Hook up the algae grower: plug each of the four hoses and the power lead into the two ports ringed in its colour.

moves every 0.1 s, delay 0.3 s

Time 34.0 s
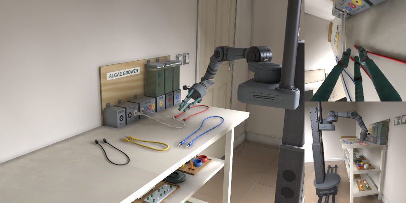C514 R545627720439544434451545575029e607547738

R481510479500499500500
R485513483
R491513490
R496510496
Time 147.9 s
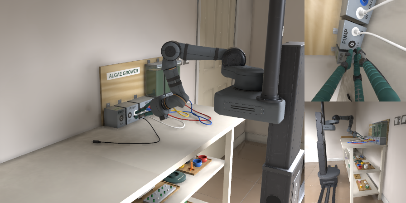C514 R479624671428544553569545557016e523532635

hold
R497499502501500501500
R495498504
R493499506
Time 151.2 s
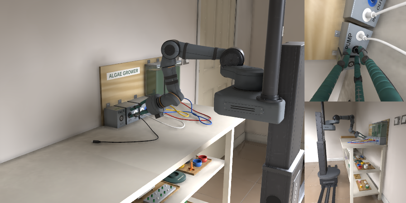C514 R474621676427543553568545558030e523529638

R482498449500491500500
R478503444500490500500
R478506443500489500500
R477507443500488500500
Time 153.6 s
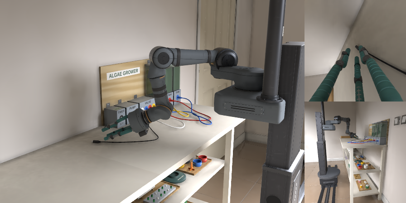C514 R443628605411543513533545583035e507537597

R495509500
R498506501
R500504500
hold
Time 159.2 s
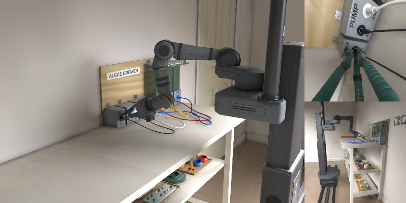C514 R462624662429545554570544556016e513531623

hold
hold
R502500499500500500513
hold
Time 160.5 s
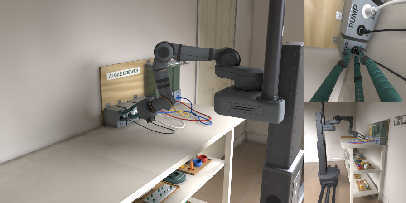C514 R463623662428543554569545557029e513531622

R520467486497501496500
R526463481495500494535
R531462478494500493500e534441484
R532465478495500493539e545445485
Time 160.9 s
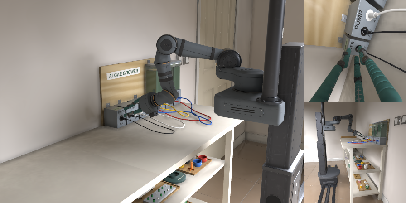C514 R468613658429546554571544555032e518517618

R529469481496500494500e546454488
R522477485497500495539e539467492
R513485489498500497500e529478495
R507492494498500498500e518489499
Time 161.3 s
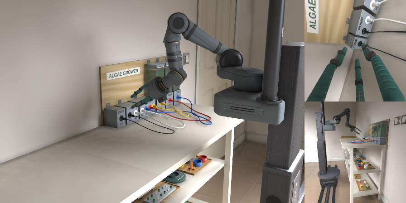C514 R481597649434557550575541552065e535494612

hold
R501500500500500500500
hold
hold
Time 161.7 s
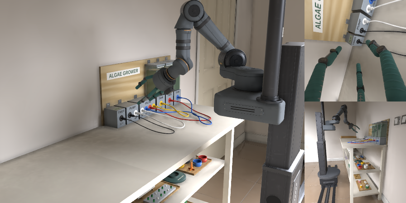C514 R486591645437561548576540551100e543487611

R500500500
hold
hold
hold
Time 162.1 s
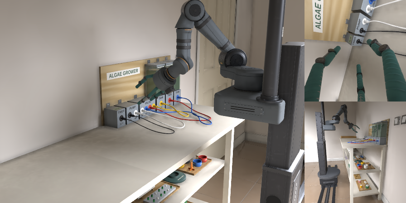C514 R486591645436560548576539551100e543488611

hold
hold
hold
hold
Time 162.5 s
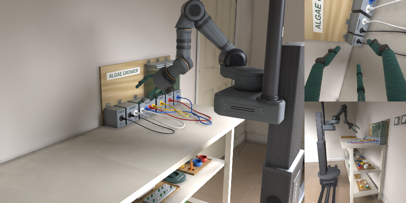C514 R486591645436560548576539551100e543488611

hold
hold
hold
hold
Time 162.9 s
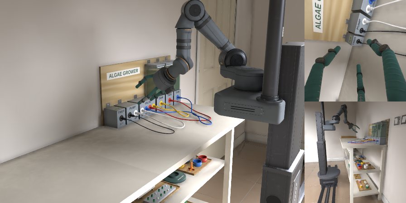C514 R486591645436560548576539551100e543488611

done
